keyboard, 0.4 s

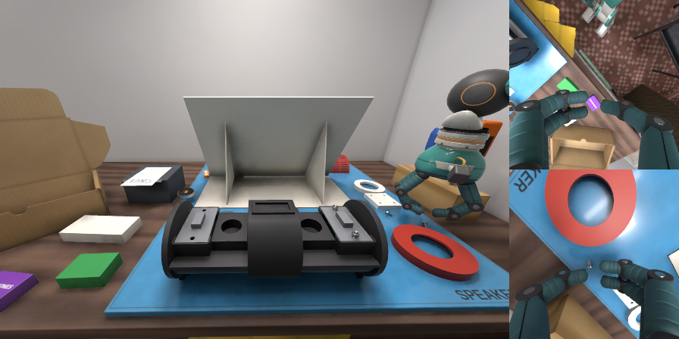R 365 231 305, -1 100 -1, -83 0 56, 15, tips 0 -17 129, 12 15 130, -12 16 130. L -286 76 91, 0 100 1, -66 1 -75, 15, tips 0 17 129, 12 -15 131, -12 -15 131. Base. Head -9 23. Camera 1074, 0 39 92, 100 0 0

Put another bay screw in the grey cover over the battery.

R> d8 f4 w3 e7 x1
